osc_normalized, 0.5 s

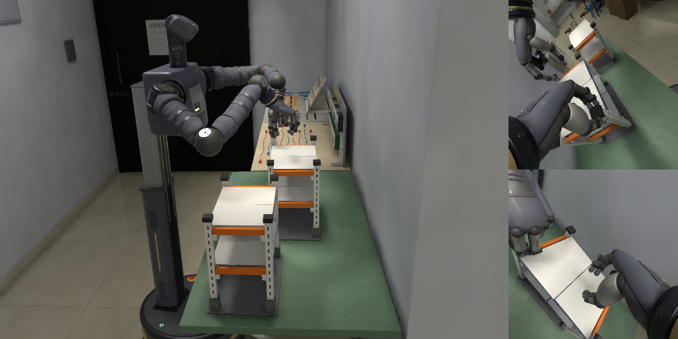R 512 -104 394, -1 1 -100, 87 50 0, 40, tips 15 19 124, 23 74 125, 6 75 125, -10 40 66, -21 39 60. L 435 51 345, 0 -1 -100, -15 99 -1, 22, tips 14 -27 124, 24 -64 125, 6 -64 126, -10 -43 56, -22 -41 51. Base. Camera 843 -1792 903, -24 90 -36, 97 25 -4

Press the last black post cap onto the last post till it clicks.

[0.000, 0.000, 0.000, 0.000, 0.000, 0.000, 0.17, 0.000, 0.000, 0.000, 0.000, 0.000, 0.000, 0.000, 0.000, 0.000, 0.000, 0.000, 0.000, 0.000, 0.000, 0.000, 0.002, -0.009, -0.087, 0.001, -0.007, 0.000, 0.85, 0.000, 0.000, 0.000, 0.000, 0.000, 0.000, 0.000, 0.000, 0.000, 0.000, 0.000, 0.000, 0.000, 0.000, 0.000, 0.000, 0.000, 0.000]
